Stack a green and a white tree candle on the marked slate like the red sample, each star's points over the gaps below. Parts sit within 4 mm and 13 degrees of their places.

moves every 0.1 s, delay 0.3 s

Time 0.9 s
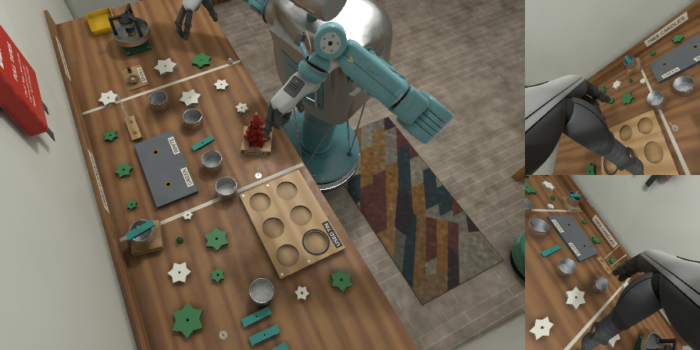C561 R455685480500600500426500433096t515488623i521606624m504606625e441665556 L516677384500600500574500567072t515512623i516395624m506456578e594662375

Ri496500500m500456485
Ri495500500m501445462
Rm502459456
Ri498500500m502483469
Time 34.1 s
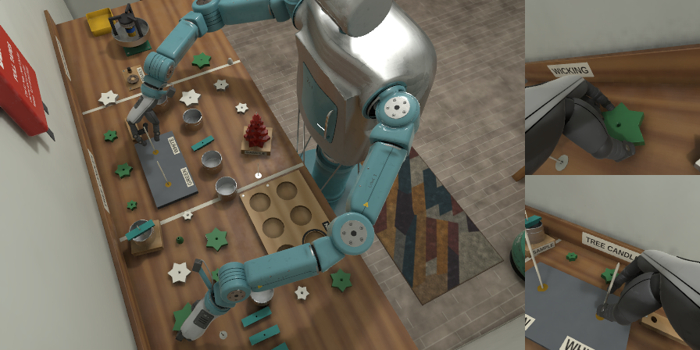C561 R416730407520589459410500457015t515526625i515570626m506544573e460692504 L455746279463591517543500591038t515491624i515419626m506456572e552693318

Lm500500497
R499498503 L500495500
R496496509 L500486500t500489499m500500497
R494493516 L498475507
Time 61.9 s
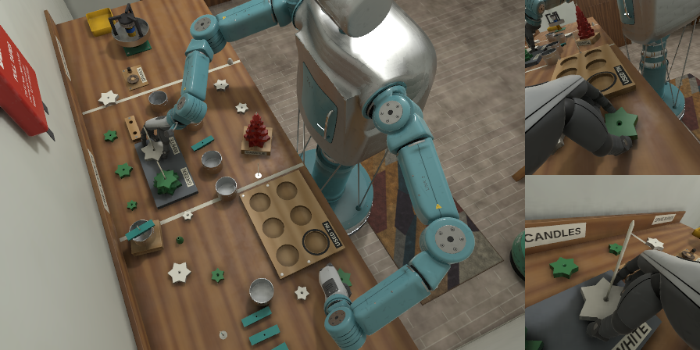C561 R416742407474589462417500556051t515502624i515592625m507543573e460695483 L555745305539589523552500414026t515482624i515427625m506456570e600683309

R516468517501492500500 L458480507500485500500
R520472519501487500500 L451482509500482500500m500500497e483501497
R522473521500484500500 L449482509500482500500
R524474522500483499500 L449482509500482500500
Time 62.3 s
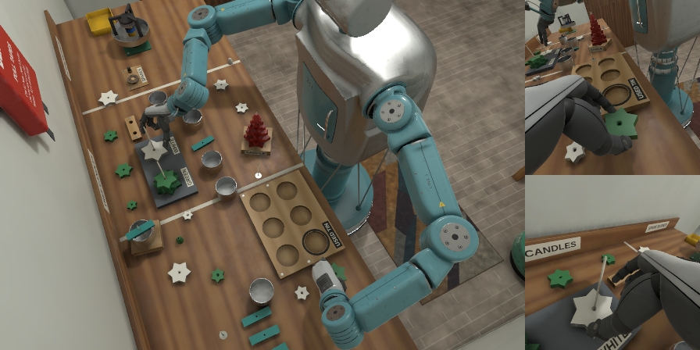C561 R420729411475589462417500555051t515502624i515592625m507543574e458689488 L547734306537589526559500419026t515482624i515427625m506456567e598681309

R524474522500483499500 L450483509500482500500m500499498
R524473521500482499500e507483538 L450482509500482501500
R524473521501482500500e508482538 L449482509500482501500
R524474521500482500500e511484536 L449482509500481500500
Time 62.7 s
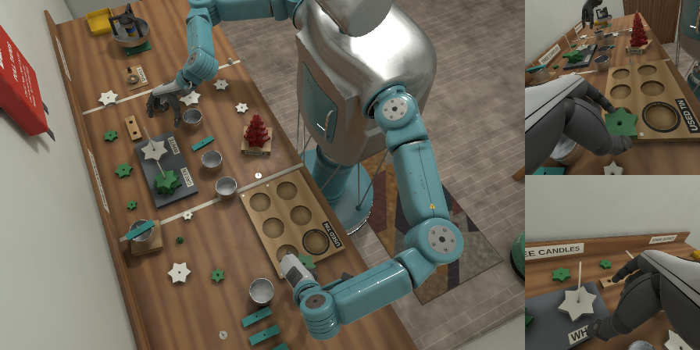C561 R429718420483589458407499536051t515502624i515592625m507543574e458684503 L525726310529589535577499437026t515482624i515427625m506456564e590682308

R523476520500483499500e513486534 L450483509500481500500
R518480516500487499500 L450482509499482501500
R513486511500491500500 L450482509499482501500
R506493505 L449482509500482500500e473493504
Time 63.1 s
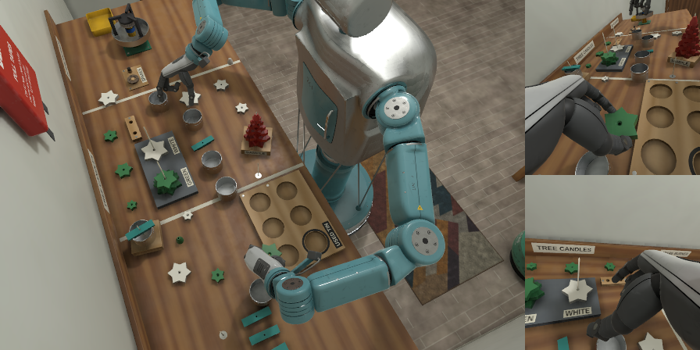C561 R440706429494589455401499511051t515502624i515592625m507543574e462678519 L504719314519589542591499459026t515482624i515427625m506455563e581683308

L450482509500482500500
L450482509499482501500
L452484509499482501500
L461487507500486500500
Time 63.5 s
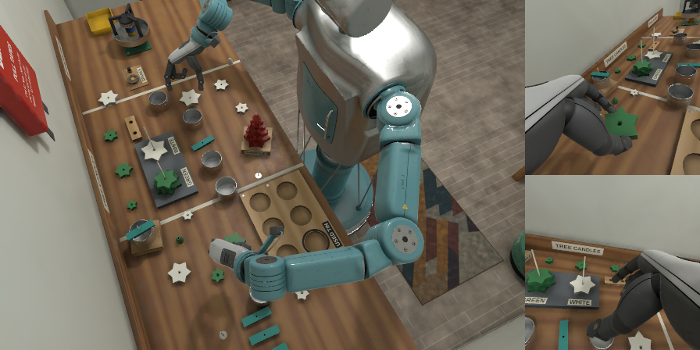C561 R446700434501589455400499497051t515502624i515592625m507543574e465674528 L482711318508589545599499485026t515482624i515427625m506455563e569681309

L473490505500490500500
L486495502
L496499501499498501500
hold
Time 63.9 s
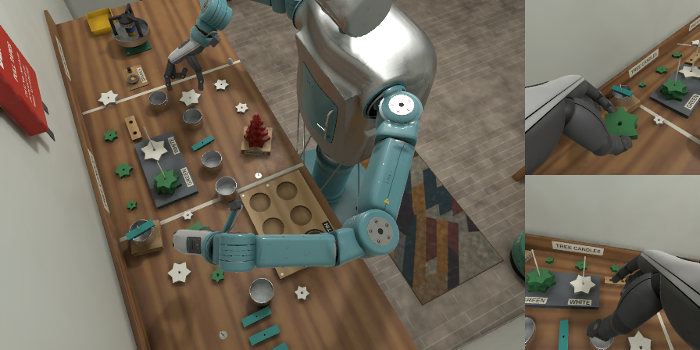C561 R446700434501589455400499497051t515502624i515592625m507543574e465674528 L462704322497589545600499508026t515482624i515427625m506455563e557678312

hold
hold
B500497495
B500490481
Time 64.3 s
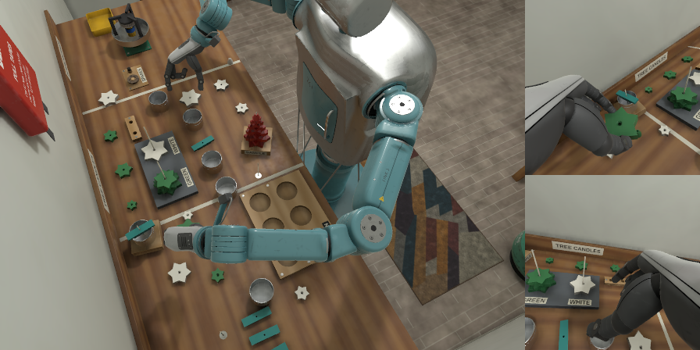C561 R446700434501589455400499497051t515502624i515592625m507543574e465674528 L458703323494589545599500513026t515482624i515427625m506455563e555677313

B500481464
B500474450
B500471445
B500473449
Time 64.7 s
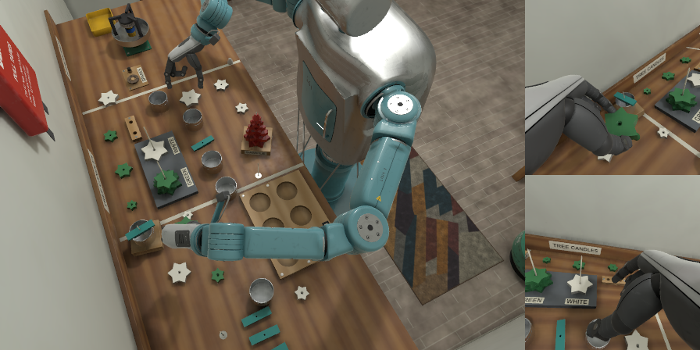C561 R445700438500589455400499499051t515502624i515592625m507543574e467674532 L455703326495589545599500511026t515482624i515427625m506455563e551677315

B500480462
B500491481
hold
hold
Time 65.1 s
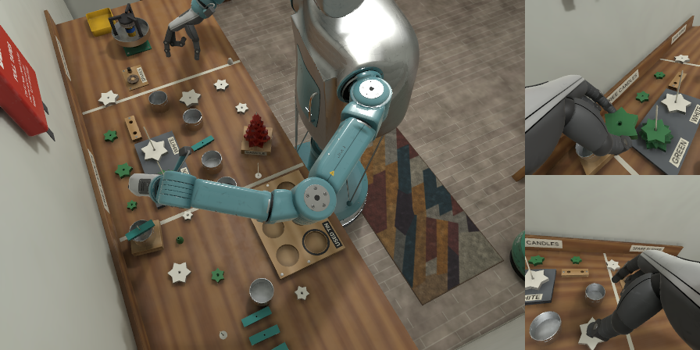C561 R440700470493589455401499515051t515502624i515592625m507543574e476674559 L433703359502589545600500495026t515482624i515427625m506455563e526677332

hold
hold
hold
hold
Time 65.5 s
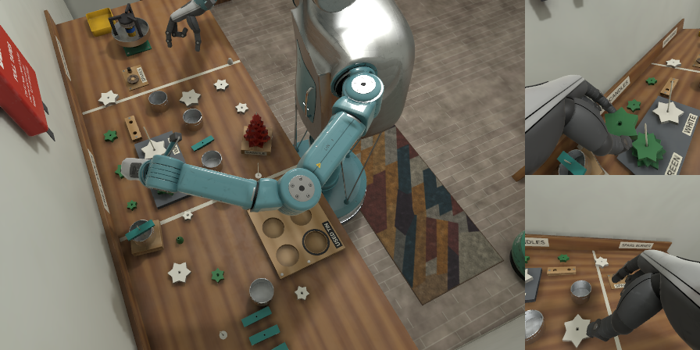C561 R440700476491589456402499518051t515502624i515592625m507543574e479674565 L429703365504589545600500492026t515482624i515427625m506455563e521677336

hold
hold
R500509500t500504500i500496500
R500521500
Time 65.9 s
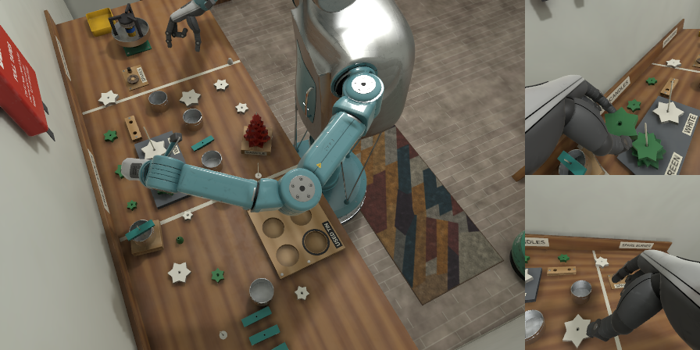C561 R440700476491589456402499518051t515502624i515592625m507543574e479674564 L429703365504589545600500492026t515482624i515427625m506455563e521677335

R500535500t500502500i500498500
R500546500t500502500i500497500
R500551500t500501500i500499500
R500550501
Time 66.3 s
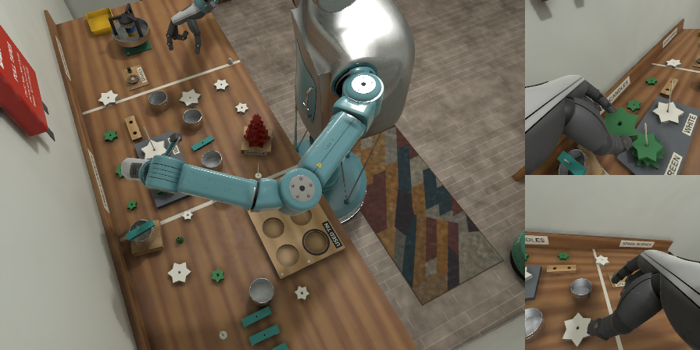C561 R440704476491589456402499518047t516504624i516589625m507543574e480676565 L429703365504589545600500492026t515482624i515427625m506455563e521677335

R500540500e504514501
R500528500500499499500
R500514500
R500505501500500500500
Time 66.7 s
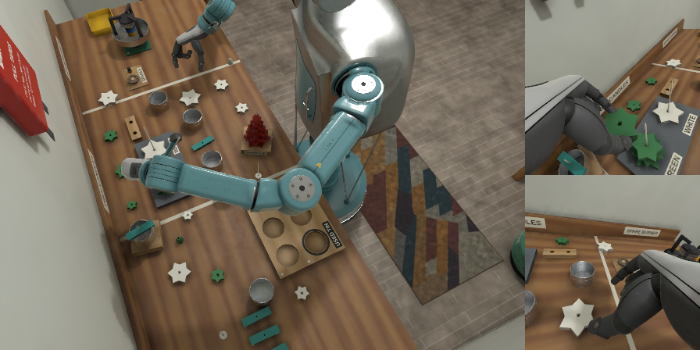C561 R440724476491589456402500518045t516506624i516587625m507543574e482685566 L429703365504589545600500492026t515482624i515427625m506455563e521677335

R500500500
hold
hold
hold
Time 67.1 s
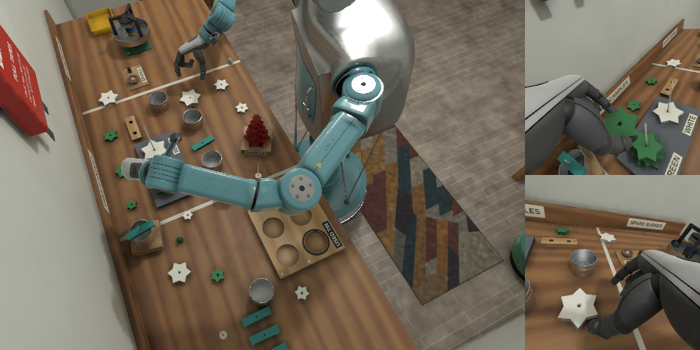C561 R440732477492589456402500518045t516506624i516587625m507543574e483687566 L429703365504589545600500492026t515482624i515427625m506455563e521677335

R499504491 L500502505
R497509483 L501505511
R496514478 L501507516
R496515478 L502505519
R497517483 L502504519
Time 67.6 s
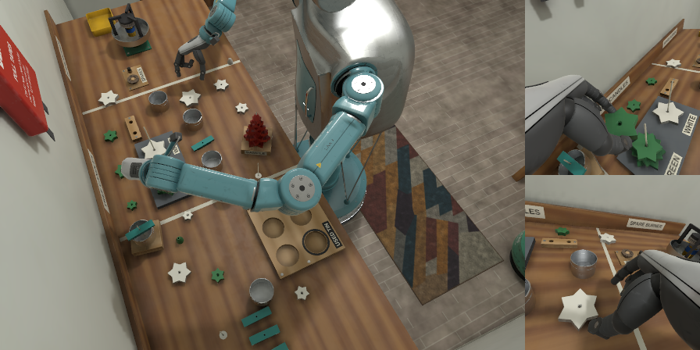C561 R440732475492589455402500518045t516506624i516587625m507543574e482688565 L429703366503589545600500492026t515482624i515427625m506455563e521677335

R498518490 L501505516
R500518495 L501505510
R500517498 L500505505
R500513500e501503499 L500506502
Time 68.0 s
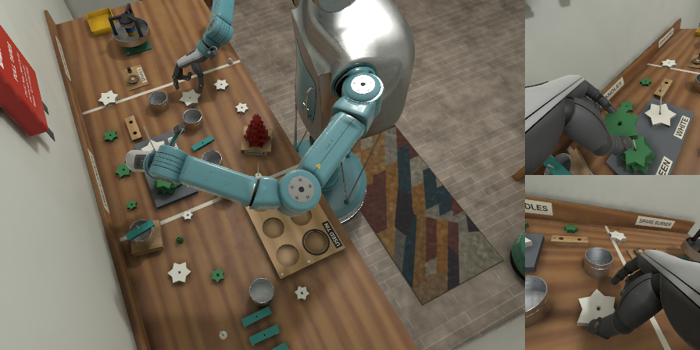C561 R438738467492589456402500518045t516506624i516587625m507543574e477694557 L430706373503589545600500492026t515482624i515427625m506455563e521679336

R500509501 L500509501
R500504500 L500511500
L500513500
L500520500
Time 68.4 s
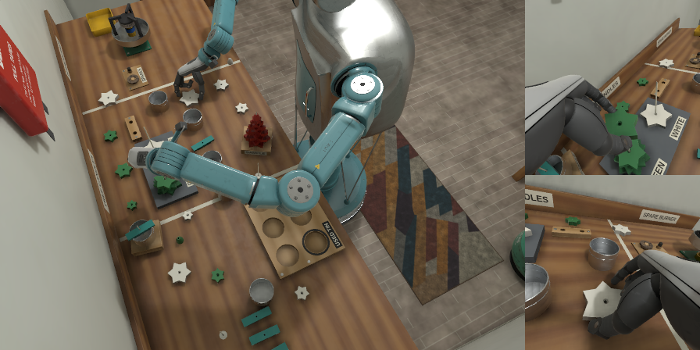C561 R438745465492589456402500518045t516506624i516587625m507543574e478697555 L430708376504589545600500492026t515482624i515427625m506455563e521680336

L501526500
L501530499
L500529499
L500529500e501510502
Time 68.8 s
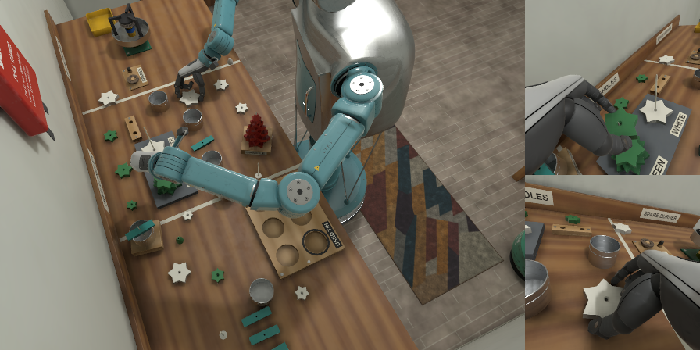C561 R438747465492589455402500518045t516506624i516587625m507543574e478697555 L430714376504589545600500492026t515482624i515427625m506455563e522683336

L500528500e501509502
L500521500e501507501
L500513500
L500505500
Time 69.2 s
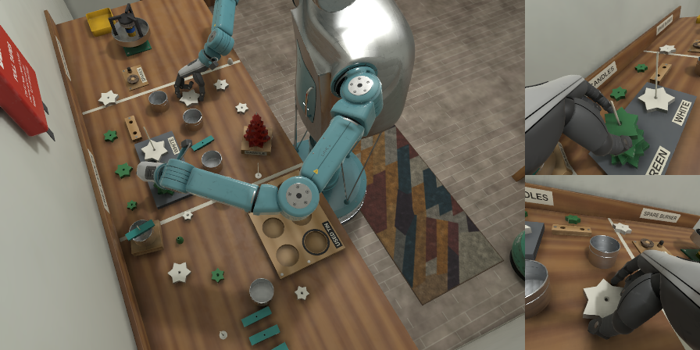C561 R438746465492589455402500518045t516506624i516587625m507543574e478697555 L430726376504589545600500492026t515482624i515427625m506455563e523688336

hold
hold
Lt500489498
hold
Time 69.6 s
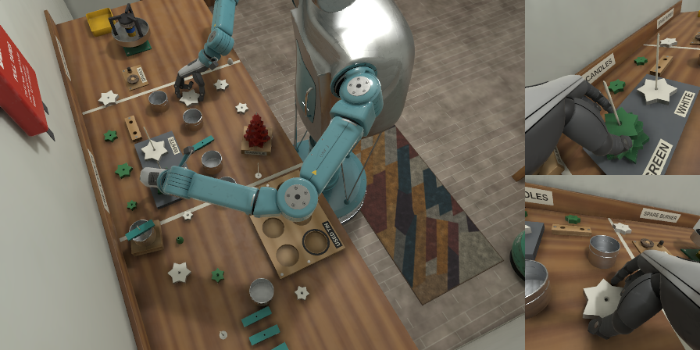C561 R438747465492589455402500518045t516506624i516587625m507543574e478697555 L430733376504589545600500492026t515482624i515427625m506455563e523690337

Rt500504500i500495500 Lt500494499i501505499
Lt501500500i500501500
Rt500504500i500495500 Lt500501500i500499500
Rt500504500i500495500 Lt500502500i500499500
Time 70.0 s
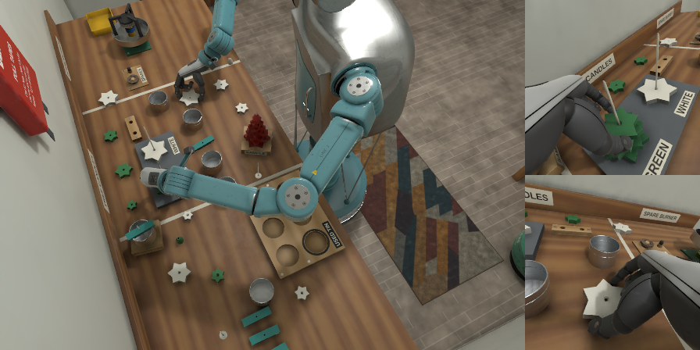C561 R438746465492589455402500518045t516506624i516587625m507543574e478697555 L430733376504589545600500492026t515482624i515427625m506455563e523690337

Rt500504500i500495500 Lt500502500i500498500
Rt500504500i500495500 Lt500503500i500497500
Rt499500500i500499500 Lt500506500i500493500m500501504
Rt500504500i500496500m500500499 Li500493500m500502507
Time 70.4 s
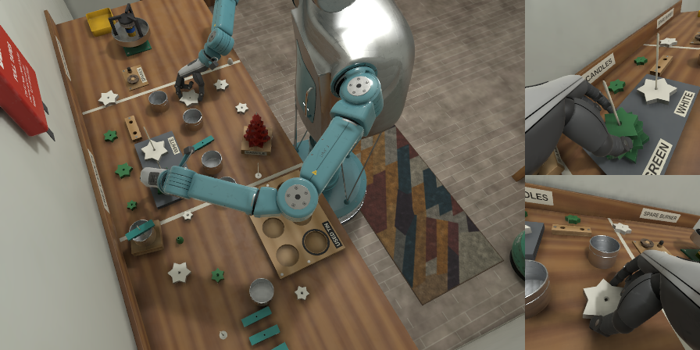C561 R438747465492589455402500518037t516510624i516581625m507543574e478697555 L430733376504589545600500492029t515484624i515425625m506455563e523690337

Rt500508499i500492499m500500497 Lm500502507
Rt501510499i501490499 Lt500501500m500500506
Rm500500497 Lm500499505
Rt501512499i501488498m500500497
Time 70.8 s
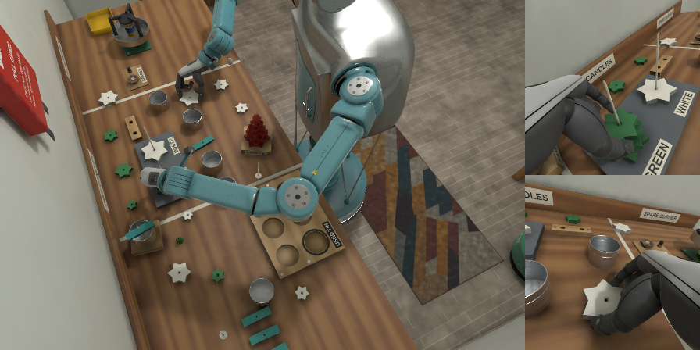C561 R438746465492589455402500518035t515511624i515579626m507543574e478697555 L430733376504589545600500492036t515489624i515419625m506457566e523690337

R500495500m500500497 L500496500
R500485500m500500497 L500489499
R497473495 L499478495
R493465485500499500500i501489499m500500497 L498468488
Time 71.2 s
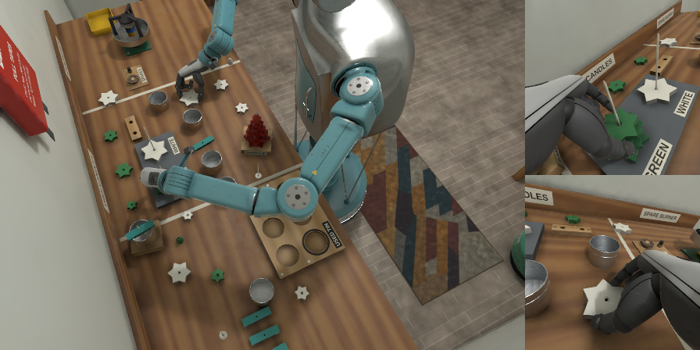C561 R438747465492589455402500518033t515512624i516578625m507544570e478697555 L430733376504589545600500492038t515490624i515417625m506457573e523690337

R488463473e480484476 L493469482500498500500
R483466464500498500500m500500497 L486478479500493500500
R480468459500497500500 L479488477500488500500
R480469457500497500500 L474496475500484500500
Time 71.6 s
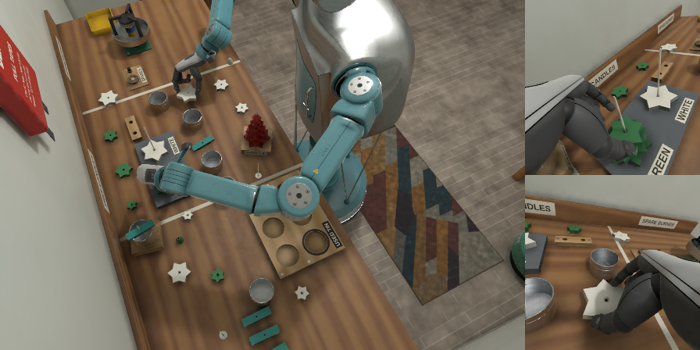C561 R437737463492589455402500517033t515512624i515578625m507544566e475694553 L430724374503589545600500492039t515490624i515417625m506456574e523687336

R480469457500497500500m500501499 L471500476500482500500
R480469458 L471502478500481500500
R480469458499498501500e489481458 L473502485499481500500
R480469458499497501500e492479458 L476501493499481500500
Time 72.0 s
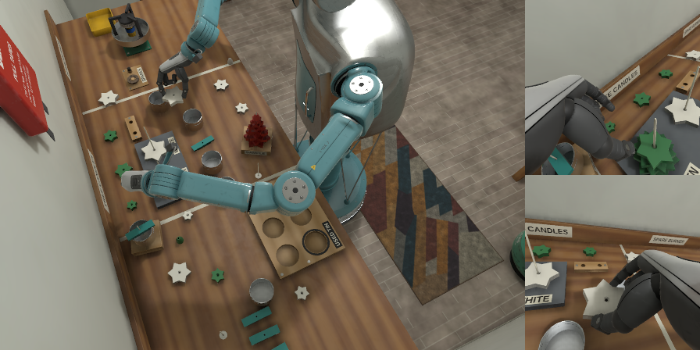C561 R429723446494589455401500514033t515512624i515578625m507544564e466688537 L421718364497589545600500507039t515490624i515417625m506456574e519683338

R482473463500497500500 L481502504499481500500
R487479472500498500500 L484501513500482501500e492494507
R492487483 L488502524500482501500
L492501533500482501500
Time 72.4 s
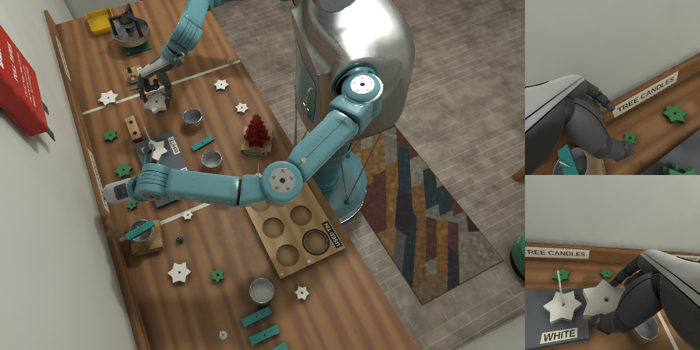C561 R421710428496589455400500510034t515512624i515578625m507545563e461681519 L410719358486589543594499534039t515490624i515417625m506456574e512682343

L495501539500481500500
R500500501 L496501541500481500500
L496500536500484501500
L497500527500488501500
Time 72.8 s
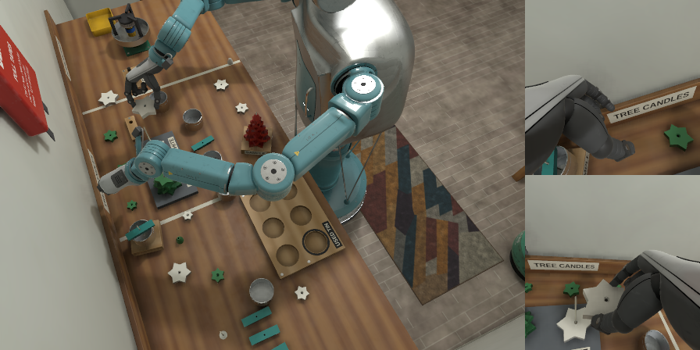C561 R417704420497589455400501508034t515512624i515578625m507545563e461677510 L404720366474589537582500557039t515490624i515417625m506456574e508680347

L499500517500492500500
hold
hold
hold
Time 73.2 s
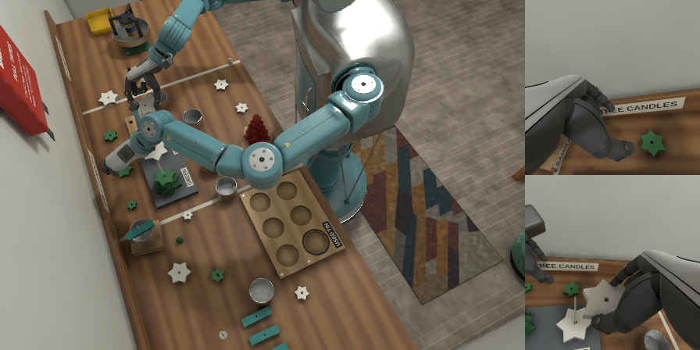C561 R417704420497589455400500508034t515512624i515578625m507545563e461677510 L402720381466589530567500574039t515490624i515417625m506456574e502680354

hold
R499502494
R499504487
R499505479
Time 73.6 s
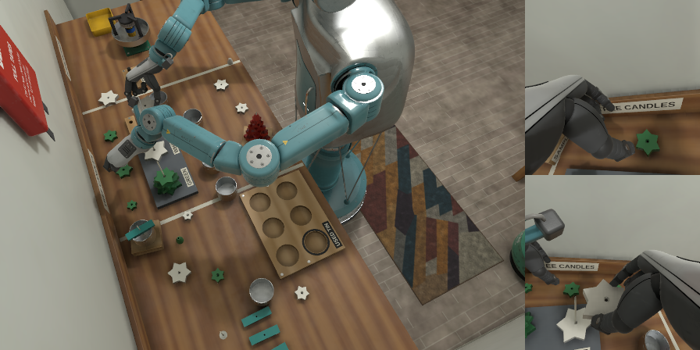C561 R417704420496589455400500508034t515512624i515578625m507545563e461677510 L402720383465589529564500577039t515490624i515417625m506456574e501680356

R499504476
R499504478
R499504482
R499504488
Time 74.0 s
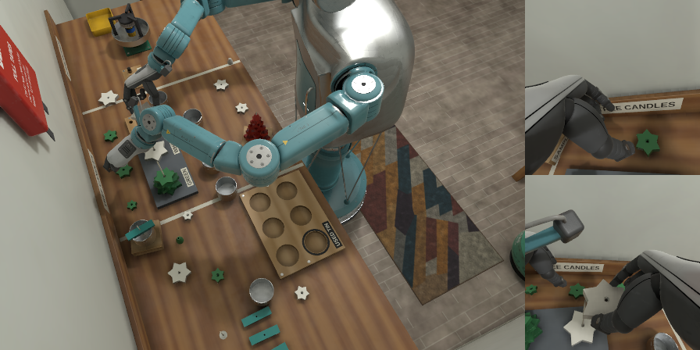C561 R417705414497589455400500508034t515512624i515578625m507545563e461677505 L402720382465589529564500577039t515490624i515417625m506456574e501680356

R500504493
R500505497
R500508499
R500511501
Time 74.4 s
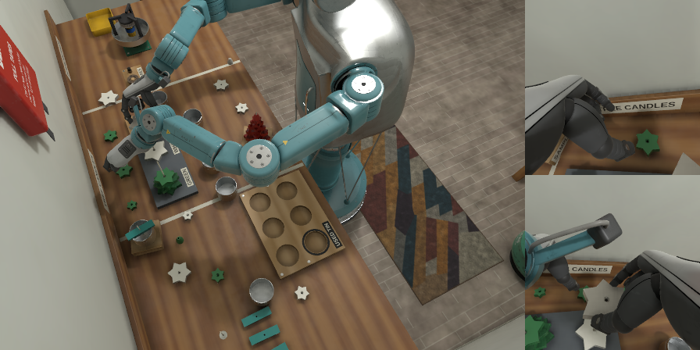C561 R416707407497589455400500508034t515512624i515578625m507545563e463678497 L402720382465589529564500577039t515490624i515417625m506456574e501680356

R500514501e500504503
R500524500
R500534500
R500540500
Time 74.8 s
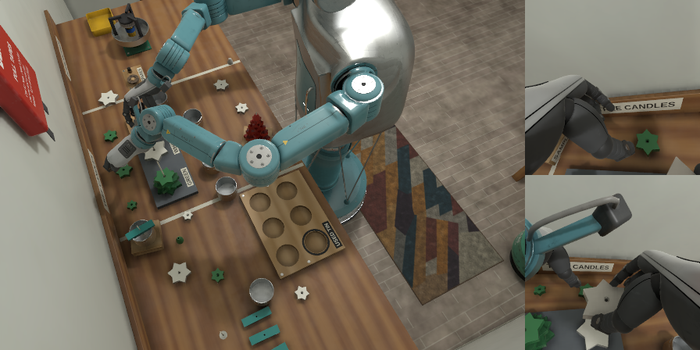C561 R416711407496589455400500508034t515512624i515578625m507545563e463679497 L402720383465589529564500577039t515490624i515417625m506456574e501680356

R499540500
R500540500e505518499
R500537500e505516499
R500526500e504512499
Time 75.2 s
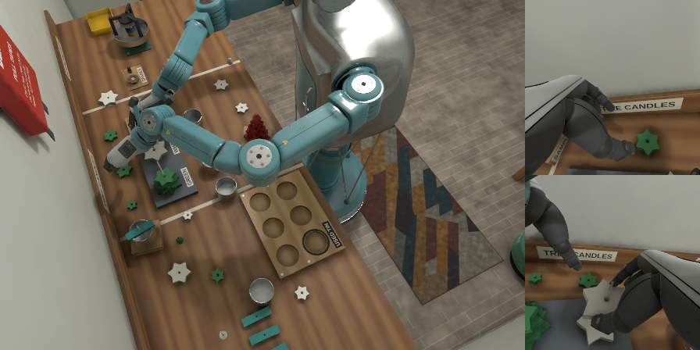C561 R416725407497589455400500508034t515512624i515578625m507545563e464686497 L402720382465589529564500577039t515490624i515417625m506456574e501680356

R500515500e502507499
hold
L500500500
hold
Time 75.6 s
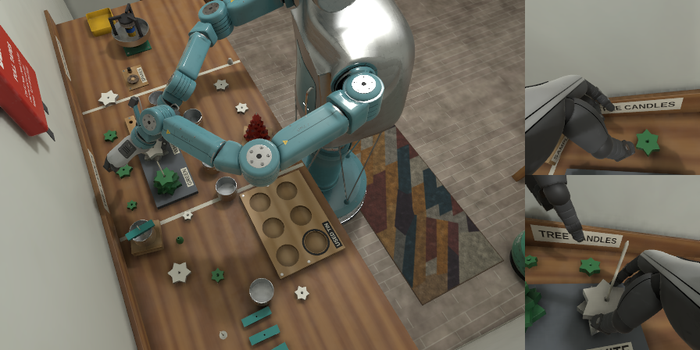C561 R416738407497589455400500508034t515512624i515578625m507545563e466692497 L402720383465589529564500577039t515490624i515417625m506456574e501680356

hold
Rt500506500i500494500 Lt500499500i500501500
Rt500499500i500499500 Lt500495500i500505500
Ri500501500 Lt500498500i500502500
Rt500499500i500502500 Lt500498500i500502500
Rt500498500i500502500 Lt500494500i500506500m500500499
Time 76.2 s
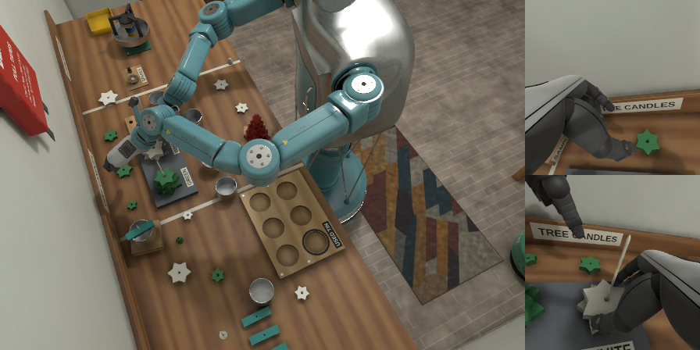C561 R416739407496589455400500508034t515512624i515578626m507545563e466693497 L402720383465589529564500577038t515490624i515417625m506456574e501680356

Rt500497500i500503500 Lt500499500i500502500m500500501
Rt500493500i500509500m500499504 Li500499500
Rt500495500m500498507 Lm500500501
Rm500498507
Rm500500506
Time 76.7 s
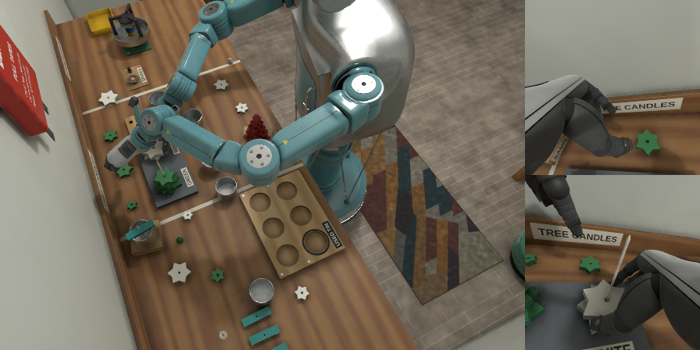C561 R416739407496589455400500508039t515509624i515581626m507545563e466693497 L402720383465589529564500577029t515484624i515423625m506456573e501680356

Rm500501505
hold
R500496501
R500488501
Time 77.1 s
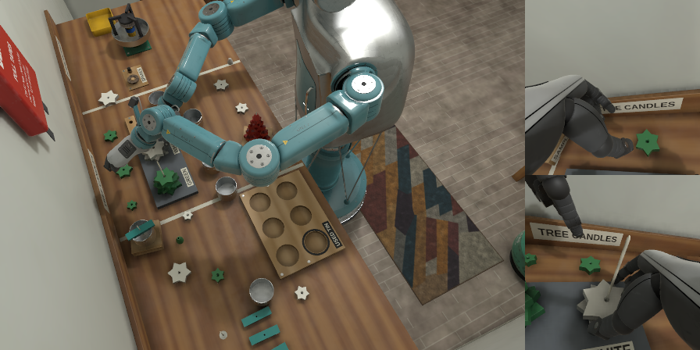C561 R416739407496589455400500508046t515504624i515589626m507542571e466693497 L402720383465589529564500577033t515486624i515420625m506456574e501680356

R500476506
R500465514
R495463524500503500500 L500506500
R489470532500509500500e493484523 L500517501e500505501
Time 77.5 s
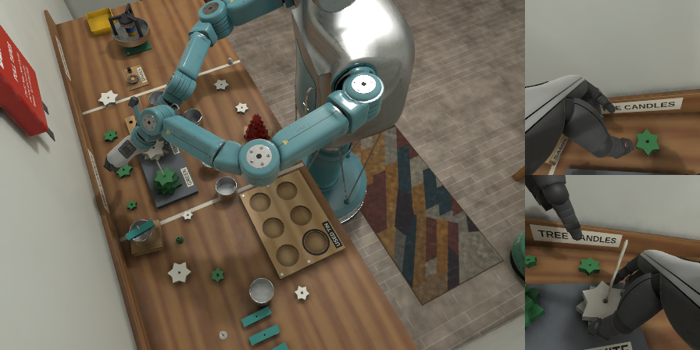C561 R416737407496589455400500508047t515504624i515589626m507543574e465692497 L402720383465589529564500577033t515486624i515420625m506456574e501680356

R482477538500513500500e494486523 L500526501e500509503
R478481543500516500500e496489522 L499529500e500512503
R475481546500517500500e497490521 L500523500
R475482546500518500500e498490520 L500511500500499500500
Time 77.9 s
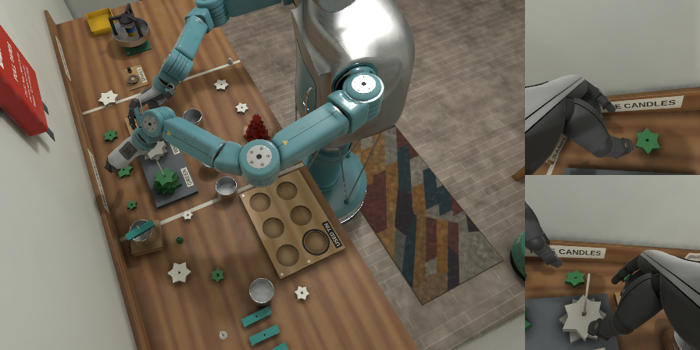C561 R414723416493589455401500514047t515504624i515589626m507543574e462686505 L402723383465589529564500577033t515486624i515420625m506456574e501681356

R475481546500518500500
R475482546501517500500
R475482546501517500500
R475482546500518500500
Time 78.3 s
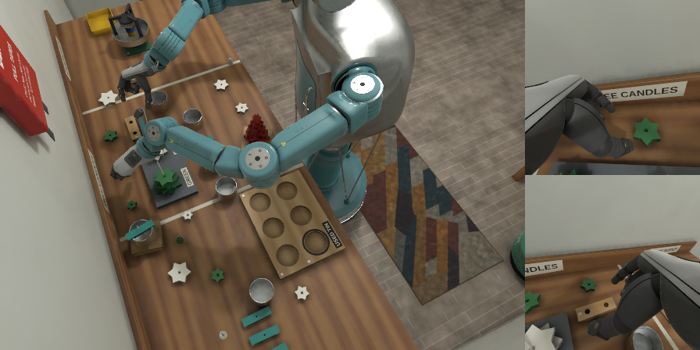C561 R403715435483589457407500538047t515504624i515589626m507543574e461682515 L402732383465589529564500577033t515486624i515420625m506456574e501685357

R475482545500518500500e500487510
R475482545500518500500e500485508
R478484540501515500500
R483488531500511500500 L500501500
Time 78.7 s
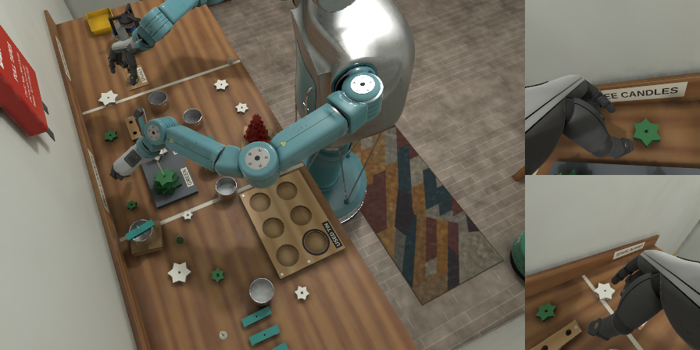C561 R393707455473589463420500560047t515504624i515589626m507543574e461678521 L402732383465589529564500577033t515486624i515420625m506456574e501685357

R490494518500507500500
R496497508
R499499501
hold
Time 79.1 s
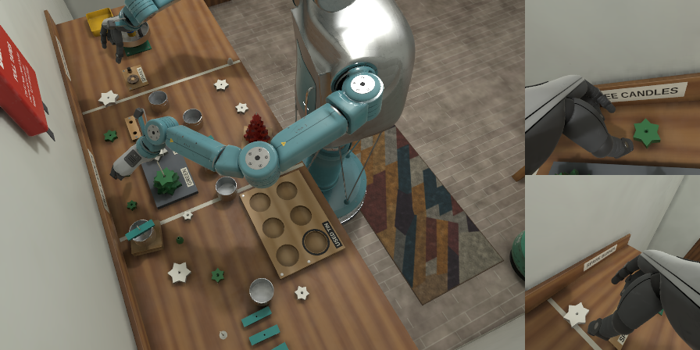C561 R383701472466589470435500576047t515504624i515589626m507544574e461673523 L402732383465589529564500577033t515486624i515420625m506456574e501685357

hold
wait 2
R500500499
hold
hold
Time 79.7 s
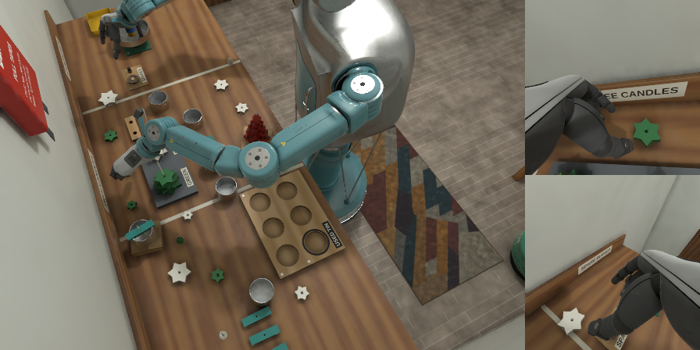C561 R382700474465589471437500577047t515504624i515589626m507544574e461673524 L402732383465589529564500577033t515486624i515420625m506456574e501685357

hold
L494504506
L487509511
L483513515500501500500
L483515515
L487517512
